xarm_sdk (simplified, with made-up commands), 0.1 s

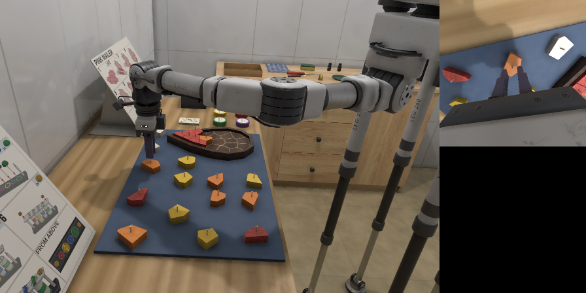R 812 -239 68, -1 -1 -100, -38 -92 1, 21. Base. Camera 967 584 531, -36 -80 -47, -92 39 5
arm.set_servo_cartesian([811.6, -239.2, 67.6, 179.4, 0.3, -22.4])
arm.set_gripper_position(158)
base.move(0.0, 0.0, 0.0)

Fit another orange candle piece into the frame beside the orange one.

arm.set_servo_cartesian([812.9, -238.7, 63.6, 179.6, 0.0, -22.6])
